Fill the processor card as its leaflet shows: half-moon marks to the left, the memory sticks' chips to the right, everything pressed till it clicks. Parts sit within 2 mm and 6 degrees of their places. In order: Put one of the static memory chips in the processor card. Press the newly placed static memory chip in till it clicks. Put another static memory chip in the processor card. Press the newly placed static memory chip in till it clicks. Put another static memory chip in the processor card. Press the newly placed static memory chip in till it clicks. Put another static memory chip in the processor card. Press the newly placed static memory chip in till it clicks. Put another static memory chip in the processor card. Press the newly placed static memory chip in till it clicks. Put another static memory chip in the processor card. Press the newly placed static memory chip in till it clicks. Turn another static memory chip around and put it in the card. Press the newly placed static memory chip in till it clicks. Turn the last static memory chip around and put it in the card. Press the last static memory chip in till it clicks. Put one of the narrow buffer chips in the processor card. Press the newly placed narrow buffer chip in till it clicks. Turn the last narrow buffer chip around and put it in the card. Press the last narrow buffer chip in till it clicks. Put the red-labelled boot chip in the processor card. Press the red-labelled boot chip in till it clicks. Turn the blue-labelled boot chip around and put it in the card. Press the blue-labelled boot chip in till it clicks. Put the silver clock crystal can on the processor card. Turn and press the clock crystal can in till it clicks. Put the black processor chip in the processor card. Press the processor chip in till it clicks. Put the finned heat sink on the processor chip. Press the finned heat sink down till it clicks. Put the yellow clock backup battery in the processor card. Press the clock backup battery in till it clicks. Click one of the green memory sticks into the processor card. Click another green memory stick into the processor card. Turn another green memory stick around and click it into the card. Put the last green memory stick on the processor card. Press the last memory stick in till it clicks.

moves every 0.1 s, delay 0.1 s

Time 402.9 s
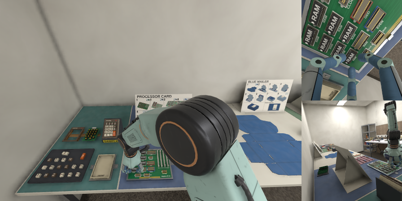C534 R477665323500600500506500400030t500477647i520512646m480511646e519540279

hold
R500500501t500512500i491495500m510495500
R500500503t500505500i496498500m504498500
Rt500505500i496498500m504498500
Rt500505500i496498500m504498500
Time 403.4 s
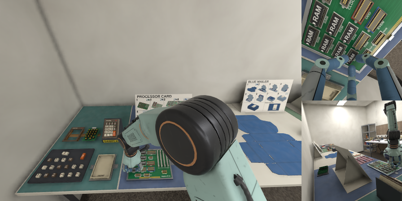C534 R477665323500600500506500400018t500483647i515509646m485509646e519540280

Rt500505500
Rt500505500i496498500m504498500
Rt500505500i496497500m504497500
Rt500505500i496497500m504497500
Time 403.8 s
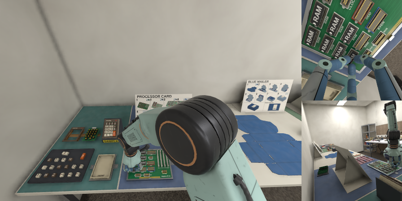C534 R477665323500600500506500400009t500489647i512507647m489507647e519540280

Rt500505500i496497500m504497500
R500501500t500504500i495498500m505497500
R500503500i495498500m505497500
R500505500t500504498i496498498m504498498
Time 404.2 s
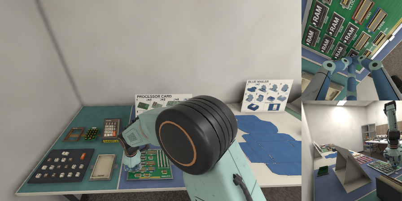C534 R477665323500600500506500400000t500493648i508505648m492504648e519540280

R500506500t500506497i494496496m506496496
R500508500t500508496i492495495m508495495
R500509500t500511494i487492492m513492492
R500511500t500513493i485491490m516490490
